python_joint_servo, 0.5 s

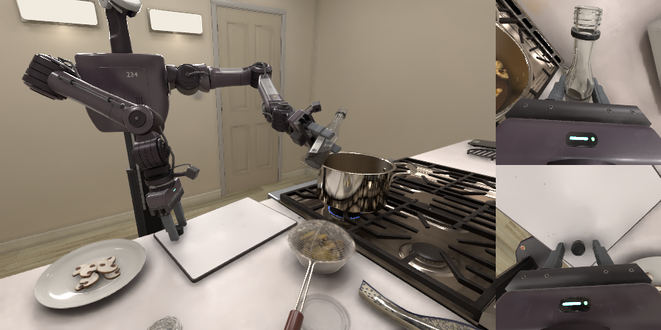R joints 94 -16 -123 52 -51 21 -84, 550 147 23, 8 19 -98, 94 -33 1, 55. L joints 18 94 -43 102 16 -23 -38, 616 539 237, 96 23 -16, 27 -60 75, 45. Torso joints 810. Camera 1143 174 384, -91 25 -32, 27 96 -2
right.servo_j([1.637, -0.272, -2.141, 0.914, -0.895, 0.372, -1.464])
right.gripper.move(0.055)
left.servo_j([0.317, 1.649, -0.751, 1.781, 0.274, -0.394, -0.655])
left.gripper.move(0.045)
torso.move(0.810)

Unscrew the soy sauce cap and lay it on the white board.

right.servo_j([1.638, -0.269, -2.140, 0.919, -0.895, 0.369, -1.463])
left.servo_j([0.323, 1.641, -0.750, 1.718, 0.261, -0.351, -0.527])
left.gripper.move(0.036)
